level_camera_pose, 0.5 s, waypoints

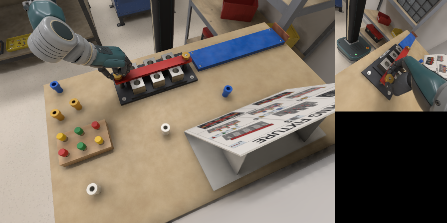R -166 454 374, -1 100 0, 82 1 58, 23, tips 15 28 124, 24 65 125, 6 66 125, -10 41 58, -21 40 53. Base. Camera 1386, 0 89 46, 100 0 0
R458613344499600500582501558023t500500500i500500500m500500500r500500500l500500500 B500500500

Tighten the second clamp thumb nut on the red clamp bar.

R459614344499600500591501460008t503520494i499493498m499491497r500501498l500501499
